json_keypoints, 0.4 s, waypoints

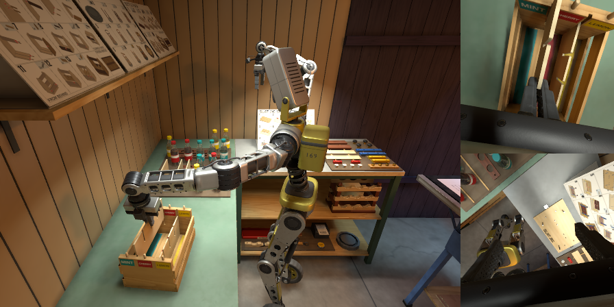R 302 -356 510, 0 0 -100, 0 -100 0, 110. L 440 572 185, 7 -24 -97, -96 -26 0, 5. Base. Camera -98 1128 826, 33 -83 -45, -93 -37 0
{"right": {"points": [301.8, -355.6, 629.5, 301.7, -290.8, 509.4, 301.7, -420.8, 509.6]}, "left": {"points": [431.8, 601.1, 301.4, 427.8, 569.2, 185.1, 451.6, 575.7, 185.2]}, "base": [0.0, 0.0, 0.000]}

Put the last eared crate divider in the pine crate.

{"right": {"points": [301.6, -355.7, 629.5, 301.5, -290.9, 509.4, 301.6, -420.9, 509.6]}, "left": {"points": [431.5, 600.8, 290.9, 430.0, 569.5, 174.7, 449.3, 574.9, 174.7]}}
